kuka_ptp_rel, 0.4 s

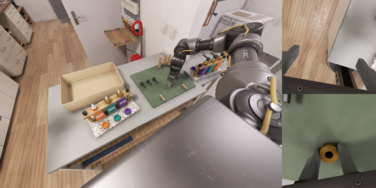R joints 99 69 -124 99 -65 0 -85, 428 -529 26, 0 0 -100, 41 -91 0, 34. L joints 132 39 -131 101 -72 28 145, 523 357 268, 0 0 -100, 0 -100 0, 110. Torso joints 798. Base. Head -34 53. Camera 112 -42 606, 50 -34 -80, -56 -83 0

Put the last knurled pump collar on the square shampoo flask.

R: PTP_REL {A1 2.79, A2 -0.56, A3 1.67, A4 4.12, A5 -4.05, A6 0.13, A7 3.47}
R: GRIP(25.8)
L: PTP_REL {A1 -0.03, A2 0.06, A3 -0.05, A4 -0.07, A5 0.02, A6 0.00, A7 -0.12}
